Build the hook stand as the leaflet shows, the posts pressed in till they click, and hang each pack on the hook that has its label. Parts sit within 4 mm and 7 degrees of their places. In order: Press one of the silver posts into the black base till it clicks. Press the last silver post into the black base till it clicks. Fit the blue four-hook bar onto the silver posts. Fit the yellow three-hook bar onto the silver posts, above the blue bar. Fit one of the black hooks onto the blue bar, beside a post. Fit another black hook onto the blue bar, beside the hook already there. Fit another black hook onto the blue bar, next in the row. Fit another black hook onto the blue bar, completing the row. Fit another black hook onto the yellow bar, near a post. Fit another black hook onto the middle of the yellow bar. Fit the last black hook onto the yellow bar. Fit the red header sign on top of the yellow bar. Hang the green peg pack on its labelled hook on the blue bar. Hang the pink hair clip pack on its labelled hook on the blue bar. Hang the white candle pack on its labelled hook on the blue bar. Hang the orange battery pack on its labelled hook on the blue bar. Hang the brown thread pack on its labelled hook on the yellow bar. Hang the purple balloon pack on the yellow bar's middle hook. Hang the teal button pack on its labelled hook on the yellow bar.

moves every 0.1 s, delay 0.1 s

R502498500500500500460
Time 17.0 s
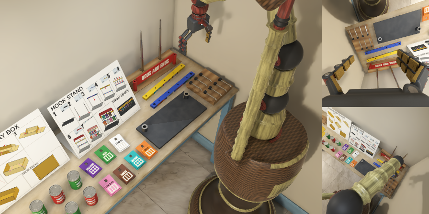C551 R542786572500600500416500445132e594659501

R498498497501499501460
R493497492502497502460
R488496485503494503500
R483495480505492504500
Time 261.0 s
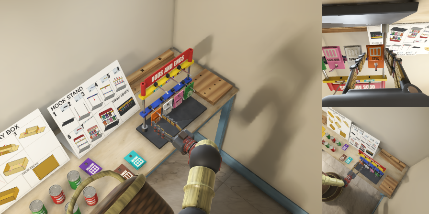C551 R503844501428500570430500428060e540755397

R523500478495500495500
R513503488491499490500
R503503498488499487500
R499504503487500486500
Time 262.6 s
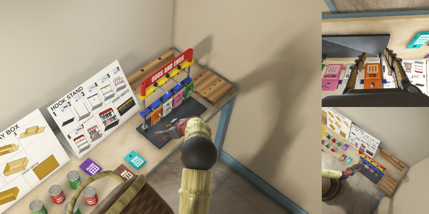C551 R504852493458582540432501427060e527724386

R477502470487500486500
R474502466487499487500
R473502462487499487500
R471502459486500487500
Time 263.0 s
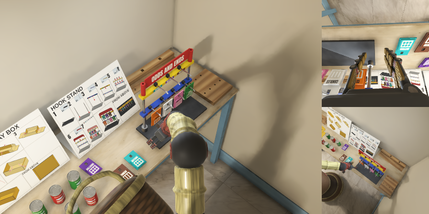C551 R494853480476594524432501426060e519718384

R469502458487500487500
R468501457489500489500
R467501456490500491500
R466501456492500493500
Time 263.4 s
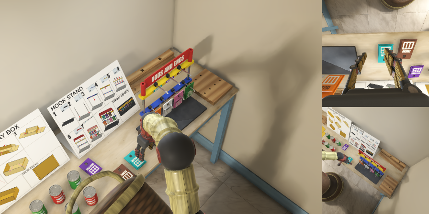C551 R481854463493599508432501426060e510716381

R467501460494500495500
R471500465496500498500
R478500471497500500500
R485499479
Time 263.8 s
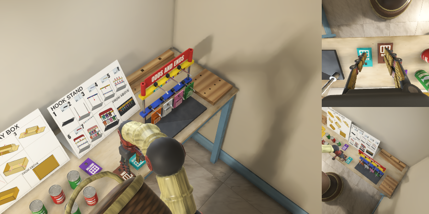C551 R469854449500600502433502426060e505716377

R491499488
R496499495
R500500498499500500500
hold
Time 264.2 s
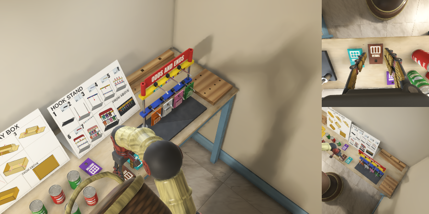C551 R464854443500600501433501426060e504715375

hold
hold
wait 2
R502498500
hold
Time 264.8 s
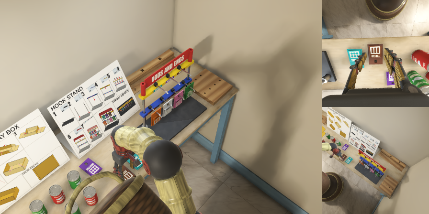C551 R464855443500600500433500426060e504715375

R502499500
hold
R501499500
hold
hold
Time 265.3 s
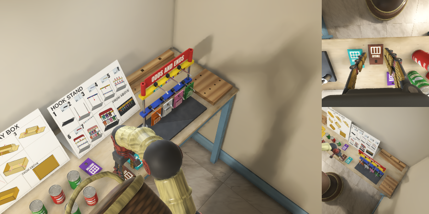C551 R464855443500600500433500426060e504715375

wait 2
R500504500
R498511501
R498516501
R499517501
R501513500
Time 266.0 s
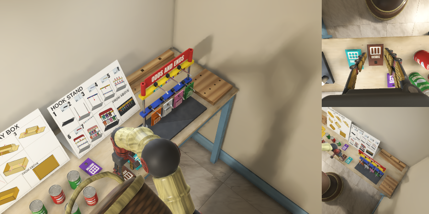C551 R463860444500600500433500426060e501718379

R501509499
hold
R501500500
hold
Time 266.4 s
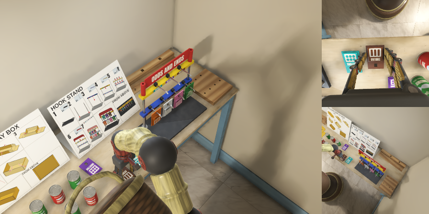C551 R463864444500600500433500426060e500719381

hold
R501499499500500500487
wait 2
R501498500
hold
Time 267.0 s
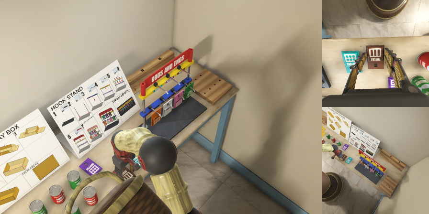C551 R463864444500600500433500426057e500719381

hold
R501497500
R501490500
R503480501501500501496
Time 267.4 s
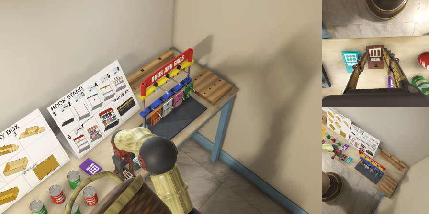C551 R463863444500600500433500426051e500719381

R510472506503500503500
R518469513505501506500
R527470522509501510500
R535473529512500512500
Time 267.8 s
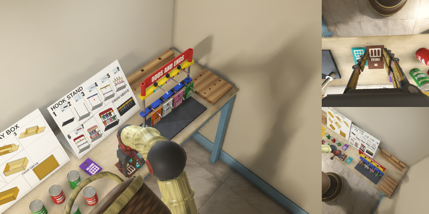C551 R470851449491599508432500427050e509713372

R539474531513500513500
R539474532513500513500
R539474532513500513500
R539475531514500513500
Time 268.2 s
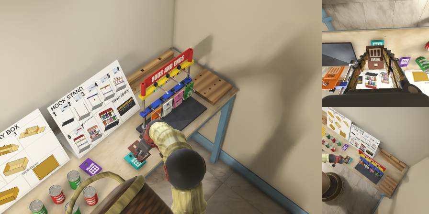C551 R484842461474594524432500427050e518711366

R538475531514500513500
R537474531514500513500
R536474532513501513500
R534474532514501513500
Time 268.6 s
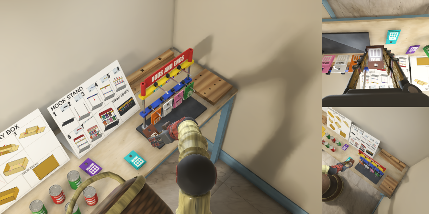C551 R502830477454578543432500427050e527714363

R532475532514500513500
R531475532514500513500e516511520
R531477533513501514500
R531479534514501514500
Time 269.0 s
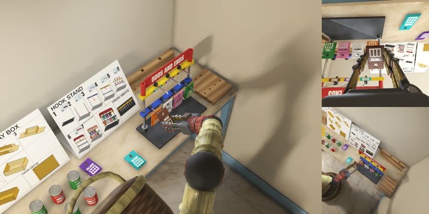C551 R516820491441558556431500427050e534719370

R532483535514500514500
R532486535514500514500
R532489536513501514500
R532490536514501514500
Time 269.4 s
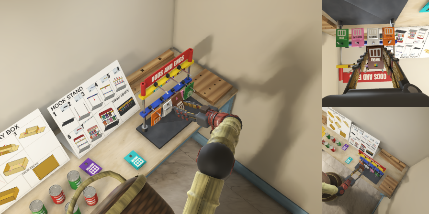C551 R530814507432533565431500428050e544729384

R532491536514501514500
R532493535513501513500
R525493533511500512500
R516493530509500510500
